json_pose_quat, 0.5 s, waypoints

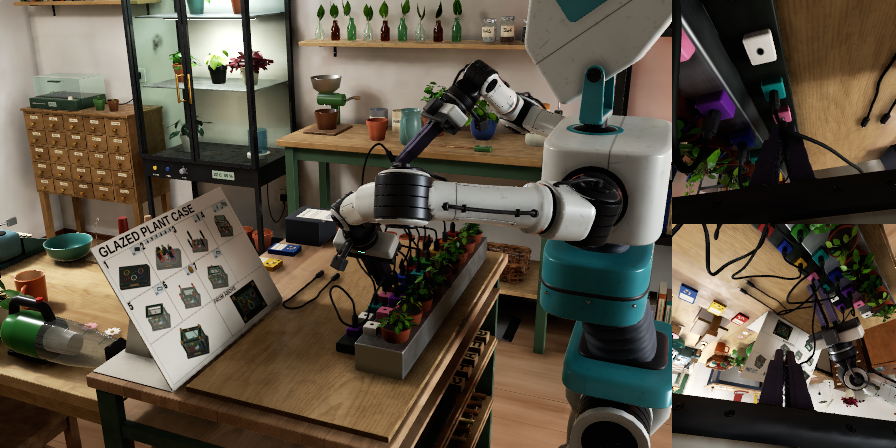R 472 -41 322, 55 48 -68, -61 79 7, 4. L 469 60 84, -4 -60 -80, 100 -6 0, 12. Base. Camera -56 1386 721, 41 -85 -33, -90 -43 -3
{"right": {"position": [0.472, -0.041, 0.322], "rotation": [0.366, -0.285, 0.872, 0.158], "gripper": 0.004}, "left": {"position": [0.469, 0.060, 0.084], "rotation": [0.216, 0.693, 0.649, -0.229], "gripper": 0.012}, "base": [0.000, 0.000, 0.000]}

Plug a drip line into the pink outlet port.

{"right": {"position": [0.473, -0.041, 0.322], "gripper": 0.000}, "left": {"position": [0.469, 0.059, 0.069], "rotation": [0.211, 0.694, 0.651, -0.225], "gripper": 0.000}}
